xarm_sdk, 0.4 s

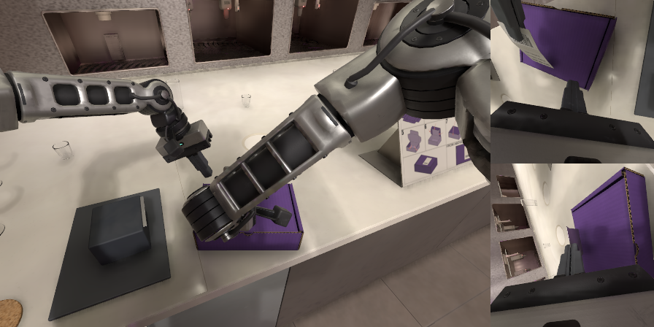R 487 -31 157, 77 -35 -54, -57 1 -82, 0. L 554 87 150, 2 -41 -91, 2 91 -41, 0. Base. Head -1 38. Camera 126 -1 510, 79 -1 -62, -2 -100 0
right.set_servo_cartesian([486.9, -30.6, 157.0, -123.2, -11.2, -107.1])
right.set_gripper_position(2)
left.set_servo_cartesian([553.7, 86.8, 150.4, -156.0, 1.4, 179.6])
left.set_gripper_position(0)
base.move(0.0, 0.0, 0.0)
head.move(-0.9, 38.2)

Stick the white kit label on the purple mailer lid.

right.set_servo_cartesian([479.0, -30.0, 138.4, -123.2, -11.2, -107.0])
right.set_gripper_position(10)
left.set_servo_cartesian([553.6, 86.8, 150.3, -156.0, 1.3, 179.6])
